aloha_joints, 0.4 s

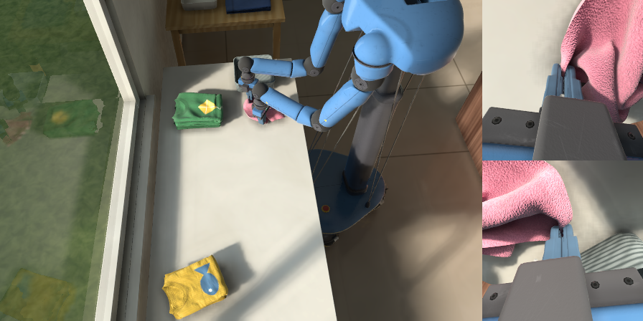R joints 10 3 95 -1 -103 -64, 434 -281 29, -8 0 -100, 80 -59 -6, 4. L joints -44 16 78 3 -94 7, 402 -112 27, -3 -5 -100, -61 -79 6, 6. Torso joints 717. Base. Camera 602 1234 1676, -3 -56 -83, -99 13 -5
[-0.766, 0.283, 1.364, 0.059, -1.635, 0.116, 0.06, 0.173, 0.054, 1.666, -0.017, -1.796, -1.115, 0.05, 0.717, 0.000, 0.000, 0.000]

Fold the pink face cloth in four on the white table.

[-0.783, 0.251, 1.553, -0.025, -1.764, -0.041, 0.07, 0.147, 0.000, 1.872, -0.007, -1.848, -1.185, 0.00, 0.717, 0.000, 0.000, 0.000]
